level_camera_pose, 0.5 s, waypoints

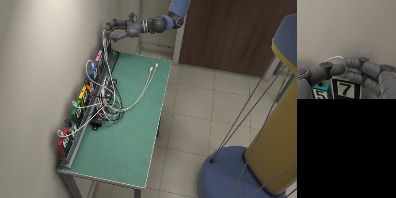R -171 903 1101, -98 17 -5, -3 9 100, 1, tips 0 -14 159, 15 5 160, -15 13 160. Base. Camera 1889, 3 79 61, 100 -4 0
R457726525402517495497509600001t500500500i500500500m500500500 B500500500

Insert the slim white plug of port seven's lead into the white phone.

R457728525402518495497509600000t500509495i500493496m500493497
